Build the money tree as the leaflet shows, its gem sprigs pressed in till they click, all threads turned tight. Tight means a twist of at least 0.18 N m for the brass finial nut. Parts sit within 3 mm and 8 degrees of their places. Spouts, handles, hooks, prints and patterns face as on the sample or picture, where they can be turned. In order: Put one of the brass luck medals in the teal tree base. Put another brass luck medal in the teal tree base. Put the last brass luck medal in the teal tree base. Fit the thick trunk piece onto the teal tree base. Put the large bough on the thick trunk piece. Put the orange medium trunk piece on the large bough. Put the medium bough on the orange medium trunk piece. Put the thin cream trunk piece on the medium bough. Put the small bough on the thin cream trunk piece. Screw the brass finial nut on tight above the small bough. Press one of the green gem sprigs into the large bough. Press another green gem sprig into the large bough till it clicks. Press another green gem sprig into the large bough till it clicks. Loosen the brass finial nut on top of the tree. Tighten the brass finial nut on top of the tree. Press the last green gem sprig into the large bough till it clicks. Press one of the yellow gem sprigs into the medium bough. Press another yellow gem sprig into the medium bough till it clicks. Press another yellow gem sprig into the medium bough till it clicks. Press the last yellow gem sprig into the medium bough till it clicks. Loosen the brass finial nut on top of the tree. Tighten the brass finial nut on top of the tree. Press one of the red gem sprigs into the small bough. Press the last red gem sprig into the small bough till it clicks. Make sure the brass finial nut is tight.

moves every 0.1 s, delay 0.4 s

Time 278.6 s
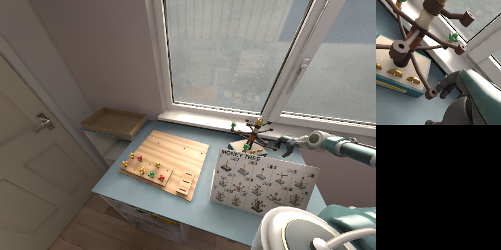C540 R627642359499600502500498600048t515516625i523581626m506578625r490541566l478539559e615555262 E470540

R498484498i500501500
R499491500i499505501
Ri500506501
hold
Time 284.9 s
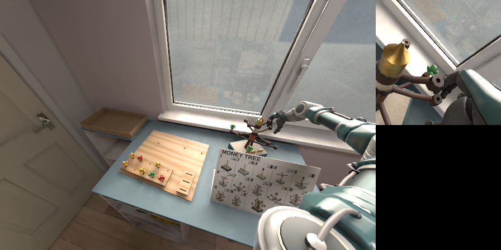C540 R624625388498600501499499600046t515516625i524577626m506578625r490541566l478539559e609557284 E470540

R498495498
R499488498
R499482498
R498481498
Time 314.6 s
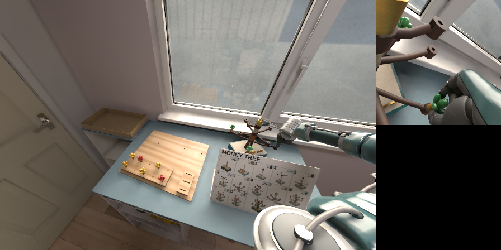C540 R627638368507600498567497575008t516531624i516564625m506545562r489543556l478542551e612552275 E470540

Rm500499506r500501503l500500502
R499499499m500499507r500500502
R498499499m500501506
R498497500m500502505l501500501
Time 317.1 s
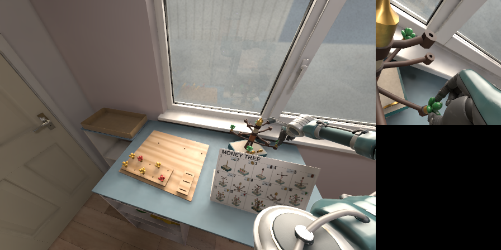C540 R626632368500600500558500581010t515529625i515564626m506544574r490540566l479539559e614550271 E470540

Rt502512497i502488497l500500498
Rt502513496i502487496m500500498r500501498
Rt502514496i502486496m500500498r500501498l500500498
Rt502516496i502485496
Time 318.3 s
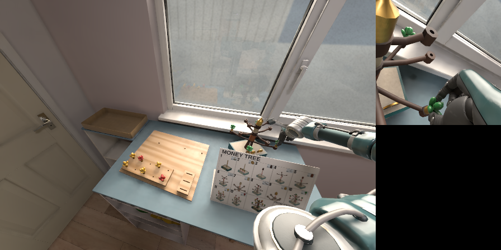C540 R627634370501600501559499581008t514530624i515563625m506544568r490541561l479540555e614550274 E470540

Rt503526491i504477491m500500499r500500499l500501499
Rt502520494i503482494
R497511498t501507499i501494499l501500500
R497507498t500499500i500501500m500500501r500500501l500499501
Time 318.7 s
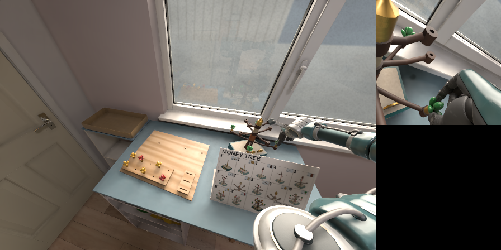C540 R628634370501600502559498581008t514530624i516562625m506544566r490542559l478540553e615551275 E470540

R498503499t500499500i500501500
R497500498t500499500i500502500
R497494498t500499500i500501500
R497491497t501496500i500505500m500500501r500500501
R497492498t501489500i500512500m500500502r500500502l500500502
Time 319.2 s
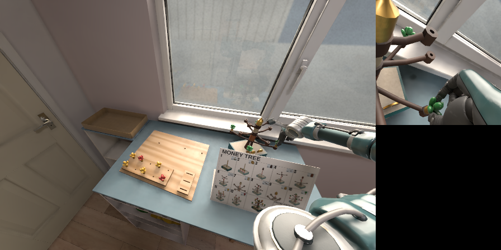C540 R627634370500600501559499581010t514529624i515563625m506544566r490542558l479541553e614550274 E470540

R498494499i500513500r500500503
R499487499t500493500i499508500m500500506r499500503e501502498
R498477499t500498500i500502500l500500502e502501493
R491465498i500499500m500500505r500500502
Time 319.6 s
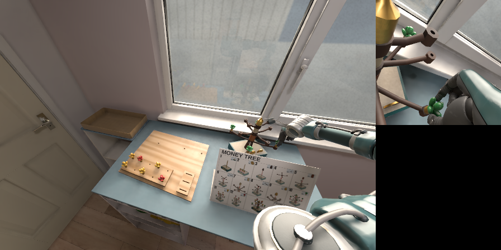C540 R626633368500600500558500581015t514526624i515567625m506544567r490542559l478540554e613550271 E470540

R481458498500499500500r500500502
R466464497500498500500l501500502
R454475496500498500500r500499501
R448486496500498500500r500499501
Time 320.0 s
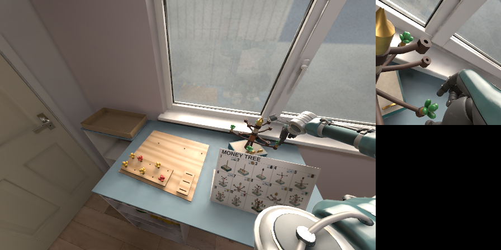C540 R626627368500600500558500581030t515516625i515578625m506544572r490542563l478540556e614549269 E470540

R446493496500498500500l500499501
R445497495500498500500r500499501
R444500495500498500500e497508516
R444502495500498500500e496511520
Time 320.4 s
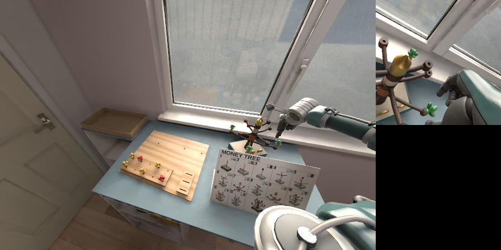C540 R616613368501600500557500582029t515516625i515577625m506544574r490542564l478540558e614547266 E470540

R445504495500497500500l501500500
R445505494
R445507494500498500500
R445507495500497499500
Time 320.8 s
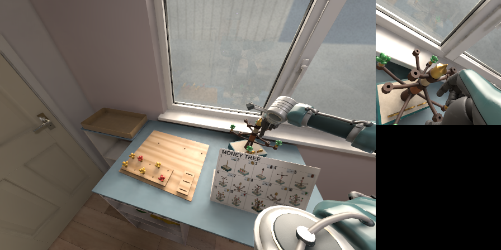C540 R590610365501600500554499584029t515516625i515577625m506544574r490540566l478539559e614548270 E470540

R445508495499497499500
R445509494499498500500
R446509494500498500500
R446508494500497500500
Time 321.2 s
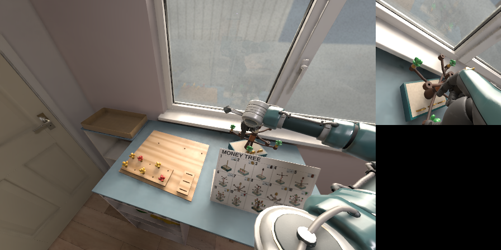C540 R566612363502600501551498586029t515516625i515577625m506544574r490540566l479539559e611553282 E470540

R446508493500497500500
R446509493500498500500e467517534
R446510494500498500500
R446509494501497499500
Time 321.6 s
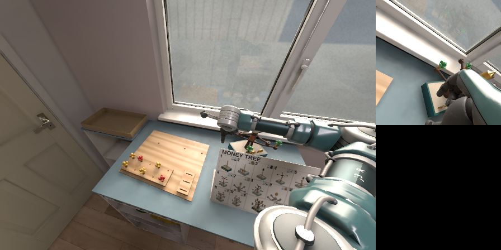C540 R543616361503600500548498588029t515516625i515577625m506544574r490540566l479539559e602561298 E470540

R446511493
R447512493500498500500
R447513493500497500500
R448513494e453513517
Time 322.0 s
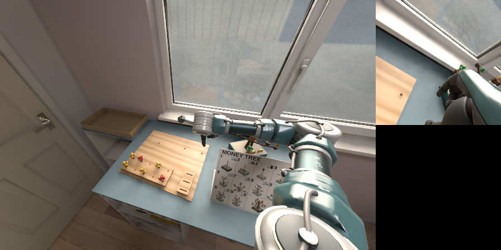C540 R520620359503600500545498589029t515516625i515577625m506544574r490540566l479539559e587570314 E470540

R448515494500498500500
R448517494501497500500
R450520493
R452523494500498500500
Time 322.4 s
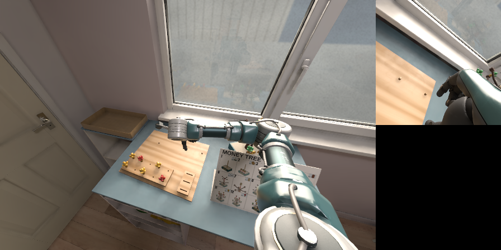C540 R497625357504600501541498591029t515516625i515577625m506544574r490540566l479539559e567578324 E470540

R454527494500498500500e456513499
R460533494501498500500
R467536495501498500500
R480534496
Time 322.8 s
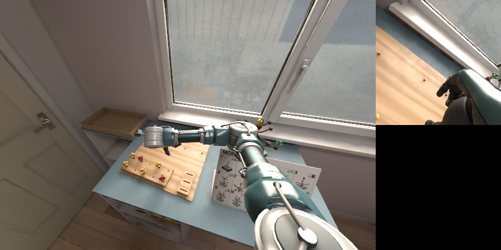C540 R474633355504600501539497592029t515516625i515577625m506544574r490540566l479539559e546585329 E470540

R492527498
R499514499
R500504498500499500500
hold
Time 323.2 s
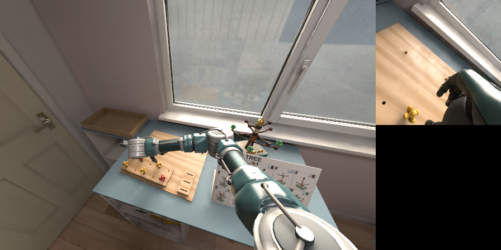C540 R457647353505600501536497593029t515516625i515577625m506544574r490540566l479539559e529592327 E470540

hold
R499506498t500503500i500498500
R499514498501500501500t500505500i500495500
R500518497t500505500e499506497
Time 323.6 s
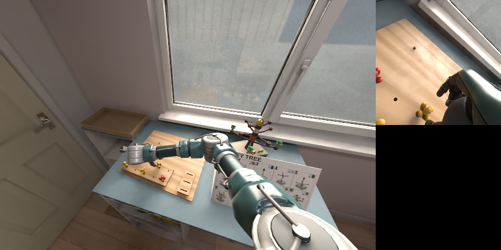C540 R455655353505600501536497593029t515516625i515577625m506544574r490540566l479539559e526595325 E470540

R500518497t500505500i500496500e498504498
R500514498t500505500i500496500
R500509499i500496500
R500504499t500505500i500496500
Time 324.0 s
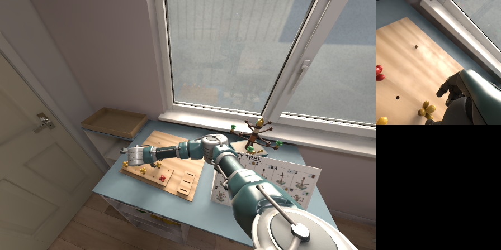C540 R454658353504600501535497594026t515518625i515576625m506544574r490540566l479539559e526597325 E470540

R500502499t500505500i500496500
Rt500505500i500496500
Rt500505500i500495500
Rt500500499i500498500
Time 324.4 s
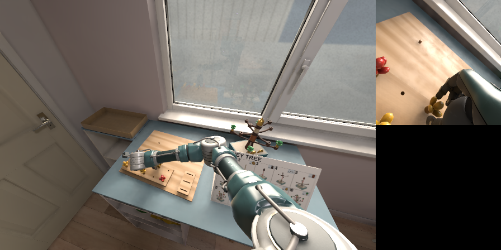C540 R454664353504600502535497594018t515524625i515570625m507544574r490540566l479539559e525598324 E470540

Rt500504499i500496499
R499498498t501509498i501492498m500500497r500500497l500500498
R499490498t501513496i501488496
R501481499t501513496m500500497r500500497l501500497
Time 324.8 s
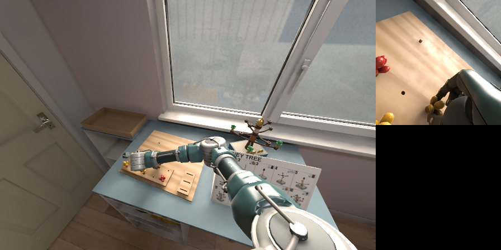C540 R455665353504600502535497594012t515528625i515567626m507544574r490540566l479539559e525599324 E470540

R511474504t501513496i502487496m500500497r500500497
R523471508500501500500t501510498i502490498m500500497l501501498
R534471513t500507499i501493499m500500497r500500497l500500498
R540473516500501500500m500500497r500500497l500500498e539481507
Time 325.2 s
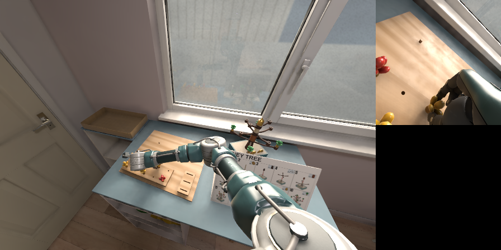C540 R454664353504600501535497594011t515529624i515566625m507544573r490540565l479539558e525598324 E470540

R543476517500502500500t500508498m500500497l500500498e541481504
R543478516500502500500i501492498m500500497r500501498l500501498e541484500
R544479517500502500500e541483498
R544480517499502500500m500501498r500501499l500501499e541484495
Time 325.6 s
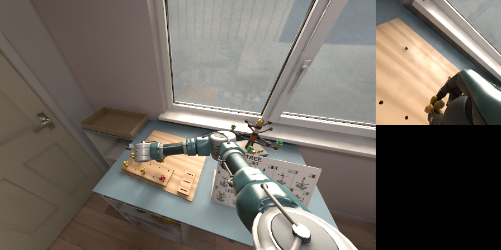C540 R464651357504600502536497593010t515530624i515566625m507544569r490540561l479540555e535593327 E470540

R545481517499502500500e539483493
R545482517500502500500r500501499l500501499
R545481518500502500500
R545482517500502500500
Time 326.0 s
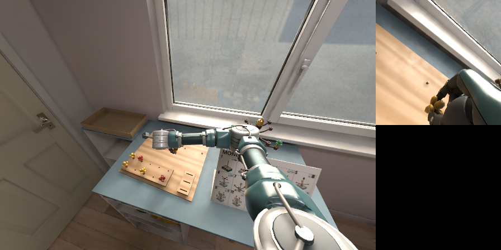C540 R482642364503600502538497592010t515530624i515566625m507544565r490540558l479540553e553585327 E470540

R546482517500502500500r499501499
R545482517500502500500
R546482518500502500500
R546483518500502500500e526483484
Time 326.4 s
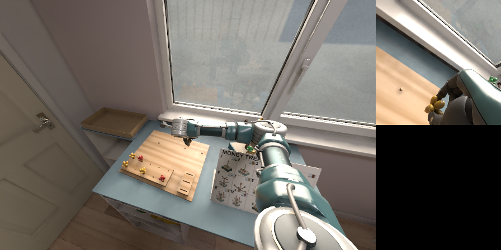C540 R502634373503600501541498591011t515530624i515566625m507545564r490541557l478541552e569578323 E470540

R546483517500502500500
R545483517500502500500
R545483517500502500500
R546483517501502500500
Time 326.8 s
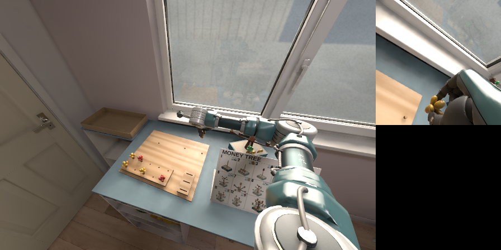C540 R519627380503600501543498590011t515530624i515566625m507545564r490542557l478542552e583572316 E470540

R546483518501502500500
R546484518500502500500
R546485517500502500500
R546486517500502500500
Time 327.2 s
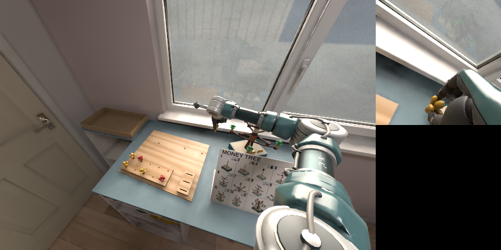C540 R540620388502600500546499589011t515530624i515566625m507545564r489542557l478542552e591566310 E470540

R546486517500502500500
R547487517501502500500
R547490517501502500500
R544494516
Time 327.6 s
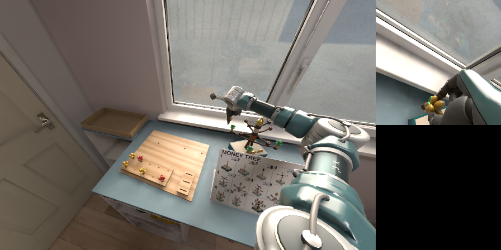C540 R562613397502600500549499587011t515530624i515566625m507545564r489542557l478542552e596564305 E470540

R532503511500501499500t501509497i502490497
R518509506t501511497i502488497m500500499r500501499
R507507502t501513496i502487496l500500499
hold
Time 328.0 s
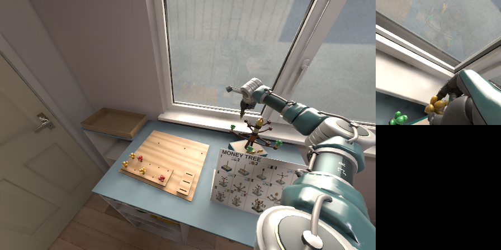C540 R583608406501600500551500586011t515530624i515566625m507545564r489542557l478542552e596563304 E470540

R499499497501501500500
Rt501507498i501493498
hold
hold
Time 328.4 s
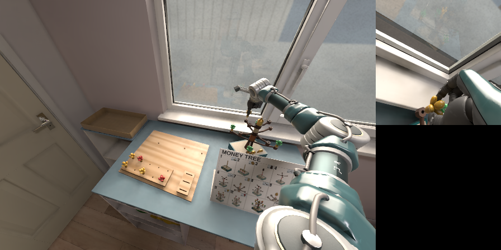C540 R593610410502600499552500585010t515530624i516565625m507545563r490543556l478542551e595564306 E470540

Rl501500501
hold
hold
R498499497
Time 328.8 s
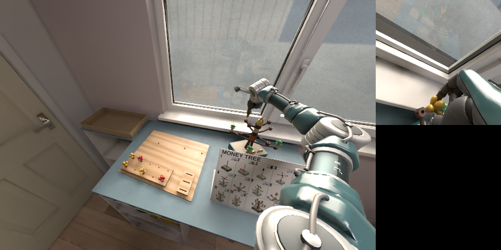C540 R593610410502600500553499585011t515530624i515565625m507545563r490543556l478542551e595564306 E470540

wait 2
R500499498
R500501499500502500500
R501504499500506500500
R500506499500507500500
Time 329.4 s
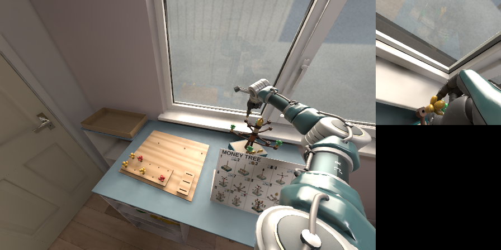C540 R593611410502600500553499585011t515529624i516565625m507545563r490543556l478542551e595564305 E470540

R500505498e497499503
R500504498
R500503497
R499505497
R499505498
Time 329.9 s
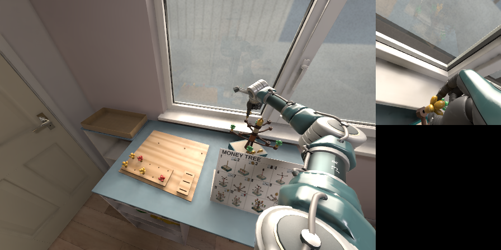C540 R593612410501600500558499581011t515529624i516565625m507545563r490543556l478542551e594564307 E470540

R499504499
hold
hold
hold
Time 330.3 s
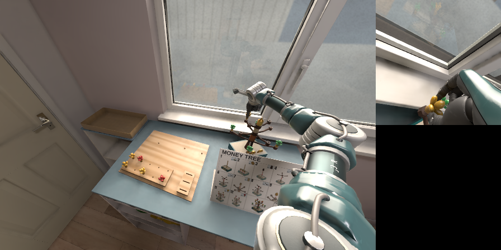C540 R593615410501600500559499581011t515529624i516565625m507545563r490543556l478542551e594564307 E470540

hold
hold
R500498498
hold
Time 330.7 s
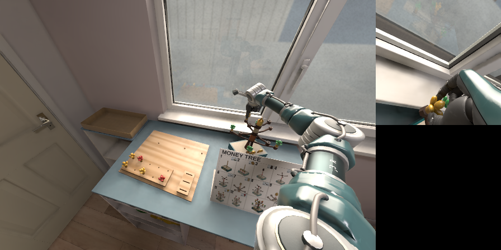C540 R593616410501600500559499581011t515529624i516565625m507545563r490543556l478542551e594564307 E470540

hold
hold
Rt500504499i500496499
R499498498t500500501i500499500
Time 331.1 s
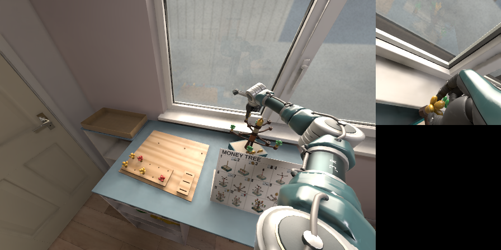C540 R593616410501600500559499581011t515529624i516565625m507545563r490543556l478542551e594564307 E470540

Rt500499500i500501500
Rt500499500i500502500
Rt500498499i500503500
Rt500497500i500503500
Rt500497500i500503500
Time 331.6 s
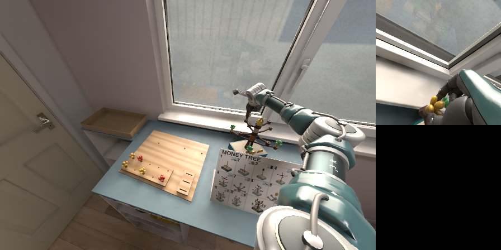C540 R593616410501600500559499581012t515528625i515566625m507545563r490543556l478542551e594564307 E470540

Ri500501500
Rt500498500m500499503r500499502l500499502
Rt500498500i500501500m500499506r500497504
Rr500498506l501498505
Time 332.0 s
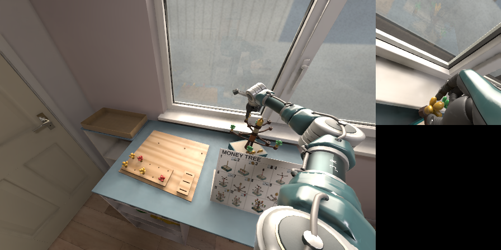C540 R593616410501600500559499581016t515526624i515569625m507545563r490543556l478542551e594564307 E470540

R499498498m499500506r500500504l500499504
R499496498m499500505r500500503
R499494497m500499505r500500502l500500502
R499492497501500501500r500500502
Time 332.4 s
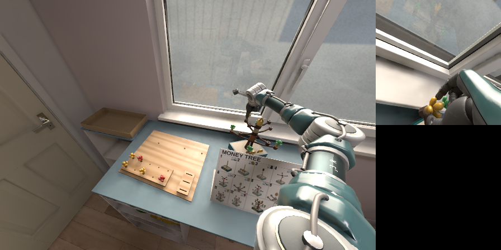C540 R593616410501600500559499581019t515524624i515570625m507544567r490541559l478541553e594564307 E470540

R500491497r500500502l501500502
R500491498r500500502
R499492498
R499495498l500500501
